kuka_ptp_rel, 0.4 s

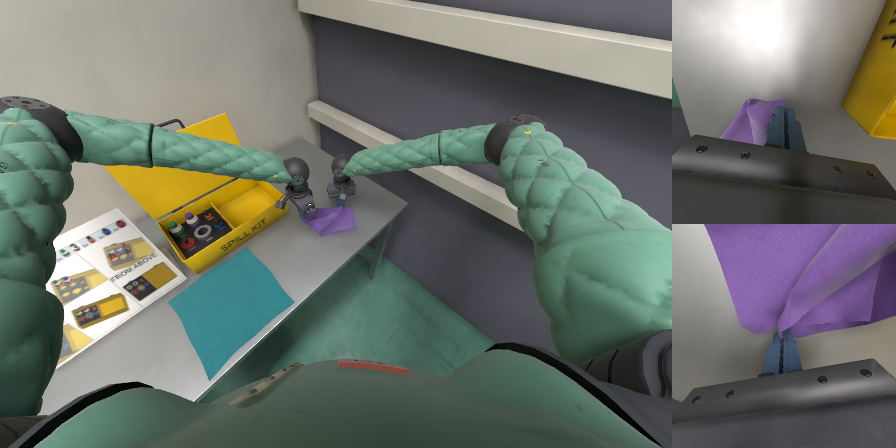R joints 81 28 -113 86 -96 61 51, 814 -87 13, 0 3 -100, -16 99 3, 2. L joints 90 31 -117 107 -99 64 -157, 695 69 98, 0 0 -100, 81 58 0, 2. Torso joints 801. Base. Head -5 52. Camera 141 -7 753, 61 -6 -79, -9 -100 0

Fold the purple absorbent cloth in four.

R: PTP_REL {A1 2.63, A2 1.06, A3 0.98, A4 2.40, A5 1.27, A6 2.85, A7 -1.45}
R: GRIP(2.7)
L: PTP_REL {A1 1.47, A2 0.84, A3 0.87, A4 1.29, A5 1.31, A6 1.31, A7 0.76}
L: GRIP(5.3)
